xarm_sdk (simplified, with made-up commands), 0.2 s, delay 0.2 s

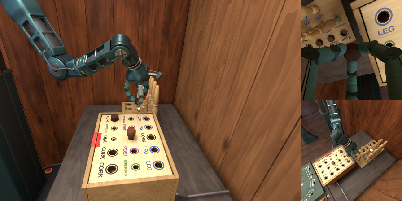R 544 -108 258, 8 6 -100, -77 -63 -10, 23, tips 0 -18 151, 17 10 152, -18 10 151. Base. Camera 486 -723 557, 16 88 -44, 99 -14 8
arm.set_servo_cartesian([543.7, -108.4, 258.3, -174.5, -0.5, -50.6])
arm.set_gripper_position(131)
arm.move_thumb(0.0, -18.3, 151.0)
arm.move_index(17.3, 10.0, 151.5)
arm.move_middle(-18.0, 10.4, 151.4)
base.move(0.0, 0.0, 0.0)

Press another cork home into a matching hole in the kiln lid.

arm.set_servo_cartesian([564.3, -219.5, 267.8, -174.7, -0.1, -52.2])
arm.set_gripper_position(44)
arm.move_thumb(0.0, 4.6, 138.2)
arm.move_index(-13.7, -6.5, 129.5)
arm.move_middle(13.0, -7.1, 129.4)
